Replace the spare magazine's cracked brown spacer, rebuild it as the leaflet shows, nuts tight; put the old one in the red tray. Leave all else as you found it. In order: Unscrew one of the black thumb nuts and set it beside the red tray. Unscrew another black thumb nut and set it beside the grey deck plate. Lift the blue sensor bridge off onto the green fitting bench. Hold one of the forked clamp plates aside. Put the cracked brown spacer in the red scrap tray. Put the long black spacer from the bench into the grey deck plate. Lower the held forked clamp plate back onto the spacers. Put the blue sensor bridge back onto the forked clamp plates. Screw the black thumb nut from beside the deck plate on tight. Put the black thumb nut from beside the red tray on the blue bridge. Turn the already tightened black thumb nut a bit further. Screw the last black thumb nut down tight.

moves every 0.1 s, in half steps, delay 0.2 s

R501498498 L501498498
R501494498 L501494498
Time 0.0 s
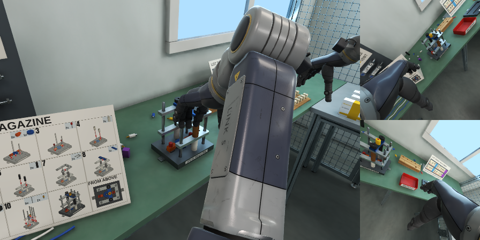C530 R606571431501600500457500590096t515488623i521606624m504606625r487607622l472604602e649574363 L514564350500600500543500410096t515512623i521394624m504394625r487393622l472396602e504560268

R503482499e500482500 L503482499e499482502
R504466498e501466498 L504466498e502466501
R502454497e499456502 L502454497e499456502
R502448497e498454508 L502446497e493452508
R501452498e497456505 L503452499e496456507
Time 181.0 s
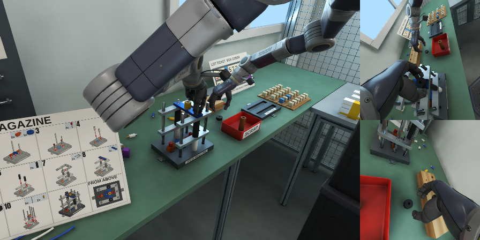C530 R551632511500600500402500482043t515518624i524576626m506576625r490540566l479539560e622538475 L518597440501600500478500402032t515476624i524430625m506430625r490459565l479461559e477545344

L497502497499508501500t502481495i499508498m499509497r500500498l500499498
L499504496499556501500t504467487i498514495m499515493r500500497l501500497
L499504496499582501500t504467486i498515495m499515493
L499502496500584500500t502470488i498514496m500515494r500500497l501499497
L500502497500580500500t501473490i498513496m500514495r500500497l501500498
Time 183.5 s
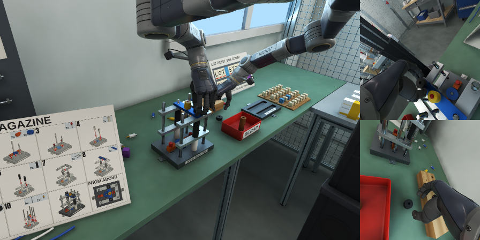C530 R551632511500600500402500482043t515518624i524576626m506576625r490540566l479539560e622538475 L517597440500600500469500595032t515476624i524430625m507429625r490458556l478458551e485518403

L499498496500454500500m500499500r500501507l501502505e478506477
L499500496500412500500l500500503e454518447
L499500496501394499500t501501501i500499501r500500504l500500503
L499498496501390499500r500500502e443528410
L500498497500390500500r500500502l501501502
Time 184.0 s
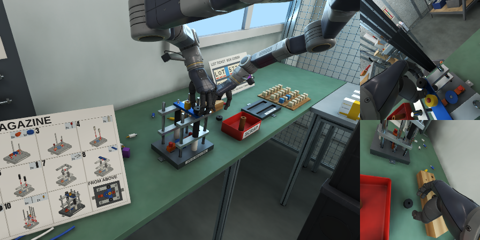C530 R551632511500600500402500482043t515518624i524576626m506576625r490540566l479539560e623538475 L518597440499600500438500579036t514478624i524428625m507427625r490460563l479461556e479520398

L501500496500392500500e458526396
L501500496503392500500l500500501
L500498497503392500500e475514399
L500498497500402500500
L501498496500414500500e500520434
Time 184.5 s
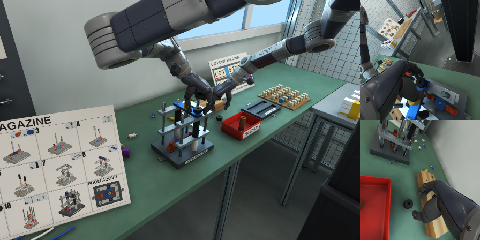C530 R551632511500600500402500482043t515518624i524576626m506576625r490540566l479539560e623538475 L517598440499600500401499486037t515479625i524427626m507427625r490460566l479461559e466527370

L503500497501420499500e512536438
L503500497501422499500e525546445
L503498497500422500500
L503498497499420501500t500494500i500506500m500504501
L501500499500414503500
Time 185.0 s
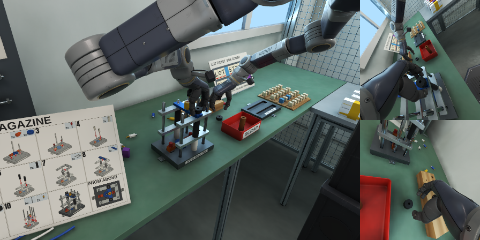C530 R551632511500600500402500482043t515518624i524576626m506576625r490540566l479539560e622538475 L517598440500600500444500417037t515479625i524427626m507427625r490460566l478461559e467534351

L497500500501418501500i500506499m500505500
L497500497500446500500t500495499
L500500497499486501500t501487497i499506499m500505498r500500498l501499499
L500502497497538503500t501496499i500501500m500501500r499500500l501500500
L500504497499576501500t501492498i499503499m500503499r500500499
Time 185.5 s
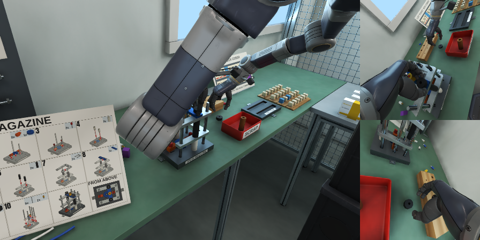C530 R551632511500600500402500482043t515518624i524576626m506576625r490540566l479539560e622538475 L518597440501600501508501400028t514475625i524433625m507432626r490460566l478461559e489554342

L499502496500586500500t501487497i499505499m500505499r500500497l500500497
L499502496500582500500l501500497
L499502499500578500500t500486496i499507498m500506498e437412561
L499500499500578500500t499489497r500500497l501499498
L499500499500578500500t499491498i500504499m500504499l500500498
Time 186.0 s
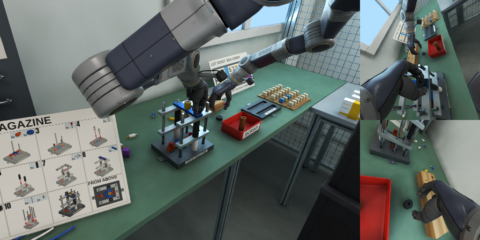C530 R551632511500600500402501482043t515518624i524576626m506576625r490540566l479539560e622538475 L518597440500600500453500412025t516473624i524434625m507433625r490460563l479461557e468535350

L499500499500582500500t499492498r500500497l500500498
L499500499499594499500t499491498i499505499r500500497l500500498
L500500497499606499500t498491498i499505499l500499498
L501500499499610499500t498492498r500499498l500499498e532482608
L501500499499610499500
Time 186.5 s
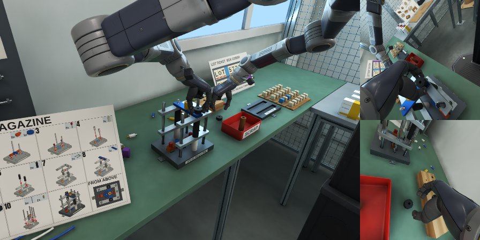C530 R551632511500600500402500482043t515518624i524576626m506576625r490540566l479539560e622538475 L517597440499600500404499471025t516473624i524433625m507433625r490460559l479460554e465527367

L501500499500610500500t499493498i500504499l500499499e552472608
L501500496500610500500m500503499r499499499
L501500496500610500500t499493499r499498499e564472592
L501500496499600501500t499495499i499502499m500502499r500499500
L501498496499564501500t500498500i499500500m500501500r501500500
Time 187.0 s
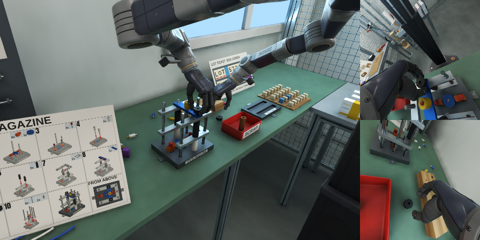C530 R551632511500600500402500482043t515518624i524576626m506576625r490540566l479539560e622538475 L517597441500600501420499560025t515473624i524434625m507433625r490459557l478459552e477521394

L501500496500516500500t500501500i500499500m500499500
L500500494500456500500t500502500i500498500m500497500r500501500e481508480
L499500496500410500500t499503500i500496500m500496500
L499500496500394500500t500503499i500495500m500495500e445526426
L499498496500392500500t500503500
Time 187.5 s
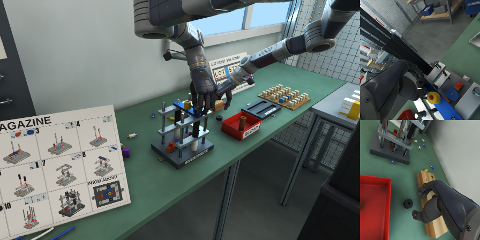C530 R551632511500600500402500482043t515518624i524576626m506576625r490540566l479539560e622538475 L518598441500600500453500588028t515475625i524433625m507432625r491458557l478459551e482518401

L500498497500390500500r500500502l500501501e449526402
L501498496501390499500r500502503l500501503
L501500496501392499500r500501506l500501503e466520393
L500500497500394500500r500501504l501501506
L500500497500404500500r500500503
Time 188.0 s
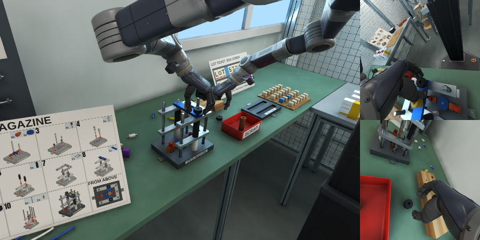C530 R551632511500600500402500482043t515518624i524576626m506576625r490540566l479539560e623538475 L517598440499600500400499504037t515479625i524428625m507427625r491459559l478460552e468526376

L501498496500416500500r500500502
L501498496500420500500r500500502l500500502e508528442
L503500497501422499500
L503500497503424500500r500500502e546568447
L503500497501422501500t500494500i500504500m500505500
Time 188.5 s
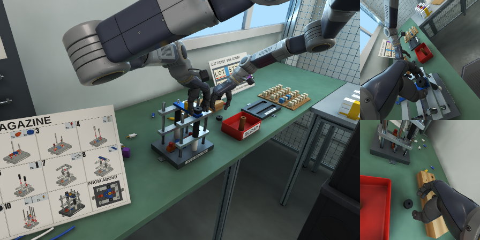C530 R551632511500600500402500482043t515518624i524576626m506576625r490540566l479539560e622538475 L517598440500600499434499425037t515479625i524428625m507427625r491460564l479461558e464530355

L500500497499416501500
L499498499499418501500i500504500m500505500
L497498500500450503500i499500500m500501500
Lt501489497i499504499m499505498r499499499l500500499
L499502496499498501500t502478493i499509498m499509496r500500497l500500497
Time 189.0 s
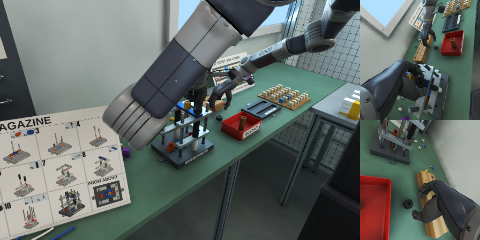C530 R551632511500600500402500482043t515518624i524576626m506576625r490540566l479539560e623538475 L518597440501600500503500400028t515474625i524431625m507431625r491460566l479461559e485552342

Lt502484496i500506499m499506498l501500497
R500500497 L499502499500508500500t502483495i499506498m500506498r500500497
R503508492 L500502497499542501500t501482494i499508498m500506498r500500497l501499498
R504518487 L501502496499576501500t501479494i499510498m500508498l500500498
R504526487 L500502497499584499500t501479493m500509497r500500497l500500498
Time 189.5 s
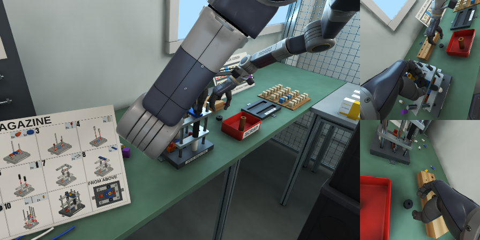C530 R551632511500600500402500482043t515518624i524576626m506576625r490540566l479539560e622538475 L517597440500600501508501400024t516472624i524433625m506434624r490460563l479461556e487553342

R502528490 L500502497499580499500t502480494r500500497l500500498
R503528492 L500502497500576500500t502483495i499508498m500507498l500499498
R506524494 L500502497500574500500t501486496i499506498m500505498r500499498l500499498e471444556
R504520496 L500502497500574500500t501489497m500504499l500499498
R503518497t500503500i500496500m500497500 L500502497500576500500t500490498i499505499r500499498
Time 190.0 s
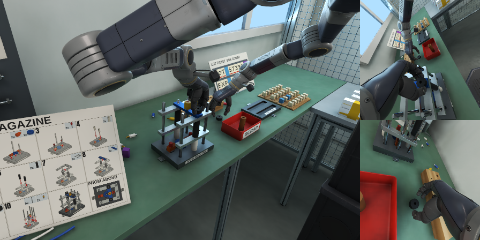C530 R552640509500600500402501482043t515518624i524576626m506576625r490540566l479539560e619542472 L517597440500600500440500420023t515472624i524433625m506434624r491460559l479460553e464529354

R500512497t500512500i500488500m500488500 L500502497499588499500r499499499l500499499
Rt500509500i500491500m500491500 L500502497497602500500t500488497i499506499r499499499e523492592
R500498500t501510499i499495499m500496499r500500499l500500499 L501502496499608501500t500489497r499498499
Rt502523493i498489496m500490496r500500497l501500498 L501502496500610500500t500491498m500504499e541478608
Rt504536485i497481494m499484493l501500497 L501502496499610499500i499505499
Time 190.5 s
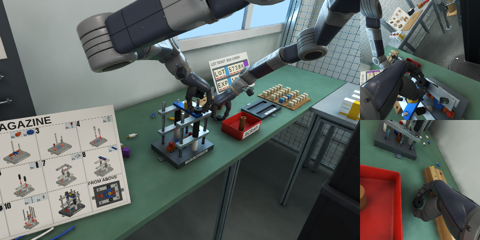C530 R552644508500600500402500482027t515525624i524567626m506567625r490540566l479539560e616544471 L517597441500600500401500488024t515472624i524432625m506434625r490459557l478458551e466525372

Rt505537483i497478492m499482492r500500497 L500502494499610501500t499492498m500503499e559474601
Rt505534485i497479493m499483493r500500497l501500497 L500502494499610501500
Rt504527490i498482494m500487495r500500497 L500502494499604501500t499494498i500504499m500502499e562476576
Rt504523492i498484495m501489496r500500497l501501498 L500500494499568501500t500498500i500501500m500501500
Rt503521493i498485496m501491497r500500497l500500498 L499500496t501500500i500499500m500499500
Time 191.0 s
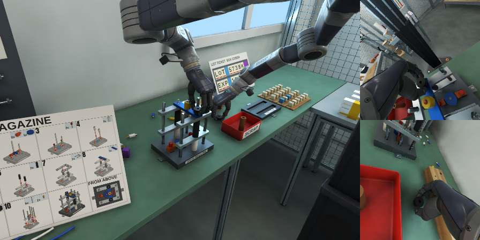C530 R552644509500600500402500482021t514530623i524567625m505565624r490540562l479539556e616544471 L518597441501600501440500580025t515472624i523433625m506434625r490457556l478458551e480519398

Rt503519494i498487496m500492497l500500498 L497502494500468503500t500502500i500498500m500498500
Rt503517495i498488497m500493497r500501497l500500498 L497502494501418501500t500503500i500497500m500497500
Rt503516495i498489497l500501498 L497500494500394500500t500504500i500495500m500496500e443524427
Rt502515496i498490498m500494498 L499500496500390500500i500497500
Ri499490497r499501499l500501499 L500500494500390500500t500503500r500500503l500502502e446524404
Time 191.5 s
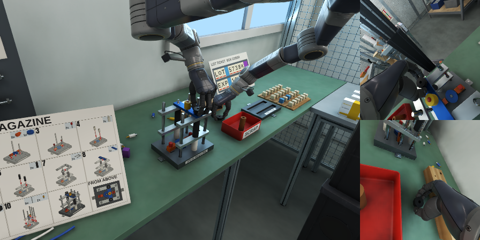C530 R552644509500600500402500482022t514529624i524567625m506565625r491540558l479539553e616544471 L518598441500600500440499580029t515475625i524431625m506432625r490457556l478458551e480520398

Rt502517495i499489497m499493498l500501499 L501498496501390499500m500499500r500501504l500501503
L501498496501390499500m500499500r500502507l501502506e462520392
Ri498490497m500494498r500502499l500501499 L501498496500392500500l500500504
L500498497500404500500r500499503l500500502
L500500497501416499500r500500502l500500502
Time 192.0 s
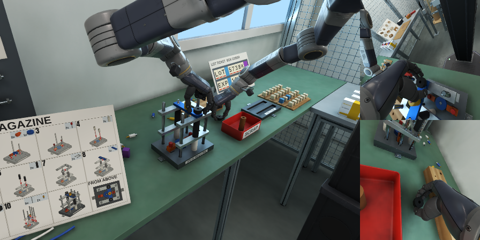C530 R552644509500600500402500482023t514528624i524566625m506565625r490541556l478541551e616544471 L517598440499600500401499488036t515479625i524428625m506428625r490459560l478460554e466525372

L501500496501422499500r500500502e502520445
L503498497500424500500r500501503e516538448
L504498499500426500500l501500501
L503500497500426500500t500494500i500505500m500504501l501501501
L500500497501420501500
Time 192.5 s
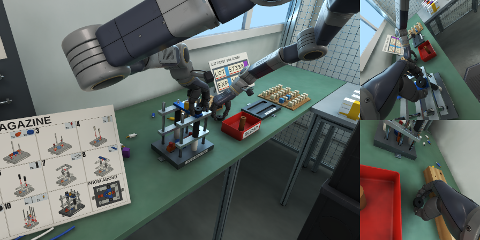C530 R552644509500600500402500482023t514528624i524566625m506565625r490543556l478542550e616544471 L517598440500600499441500419036t515479625i524428625m506428625r490459565l478460558e465531353

L499500499500412503500m500504500
L499498499499432501500t500495499m500503499r500500499
L500498497499468501500t502484495i499506498m500507497r500500497l500499498
L499502499499518501500t502478493i499510497m500510496l501500497
L500504497499564501500t502481494i499508498m500508497r500500497
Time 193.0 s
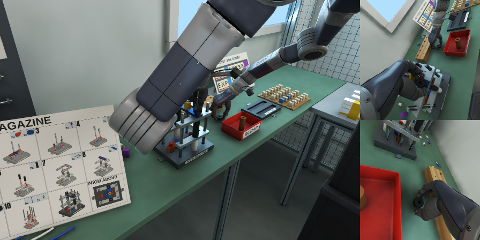C530 R552644508500600500402500482023t514528624i524566625m506565625r490543556l478542550e616544471 L518597440501600500509500400027t515474625i524432625m506432625r490460566l479461559e486553343

L499502496500584500500t502478493i499509498m500509497r500500497l501500498
L500502497500582500500t501477492m500510496r500500497l500500498
L500502497500576500500i498511497m499511496r500500497l500500498
L500502497500574500500t500478493r500500497l500500498
L499502499500572500500t500480494i499510498m499510497l500499498e481456555
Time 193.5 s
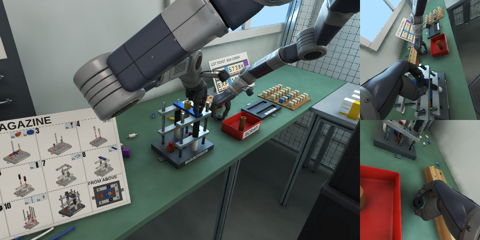C530 R552644508500600500402501482023t514528624i524566625m506565625r490543556l478542550e615544471 L517598440500600500459500409023t517471624i524434625m506433624r490460562l479461556e468536349

L499500499500572500500t499482494i499509497m500509497r500499497l500499498
L499500499500580500500t499484495i499508498m501507498l500499498
L500502500499596499500t498487496i499506498m501506498r500499498
L501502499499606499500t498488497r500499498l500499499e528492598
L501500499500610500500l500499499
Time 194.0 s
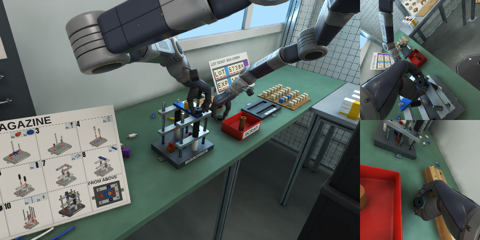C530 R552644508500600500402500482023t514528624i524566625m506565625r490543556l478542550e616544471 L517598440499600500410499457023t516471624i523434625m506433625r490459558l478460552e463525364

L501500499500612500500t499487497r500499499e546478611
L500500497499610499500
L500500497500610500500e562474599
L501500496500612500500
L501500496499594501500t499492498i500503499m500504499
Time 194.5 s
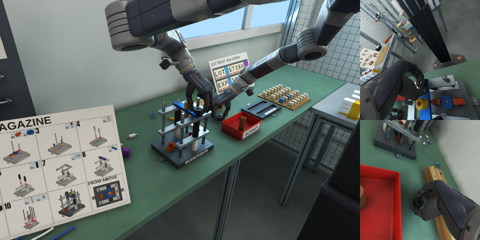C530 R552644509500600500402500482023t514528624i524566625m506565625r490543556l478542550e616544471 L517598440500600500416500555024t515472624i523434625m506433625r490458556l478459551e474521391

L501500496499554501500t500498500i500501500m500501500e535484539
L501500496500520500500t500501500i500499500m500499500
Lt500502500i500497500m500497500
Rt504517495 Lt499503500i500496500m500496500
Lt500503500i500496500m500496500
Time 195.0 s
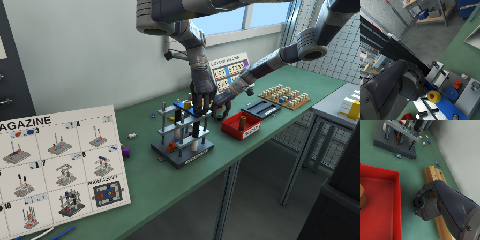C530 R552644509500600500402500482023t514528624i524566625m506565625r490543556l478542550e616544471 L517598441500600500468500595026t516473625i524433625m506433625r490458556l478459551e484516404

Li500499500m500498500
Lt500503500i500499500r500501502l500501501
Rt502518494m500493497 Lr500503503l501503503
R500496494 Li500498501m500499501r500501506l501502505
Lr500501504
